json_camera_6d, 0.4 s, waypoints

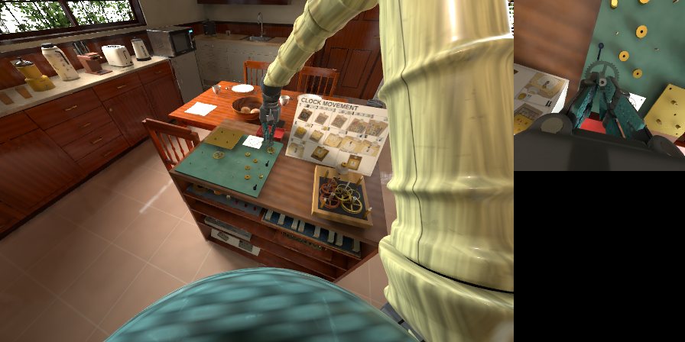R 57 -166 816, 0 71 70, -94 -24 24, 12. Base. Camera 606, 0 -70 -71
{"arm": {"position": [0.057, -0.166, 0.816], "rotation": [-0.340, 0.662, -0.668, -0.940, -0.237, 0.244], "gripper": 0.012}, "base": [0.000, 0.000, 0.000]}

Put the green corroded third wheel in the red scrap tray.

{"arm": {"position": [0.053, -0.252, 0.933], "rotation": [-0.359, 0.659, -0.661, -0.933, -0.252, 0.255], "gripper": 0.008}, "base": [0.000, 0.000, 0.000]}
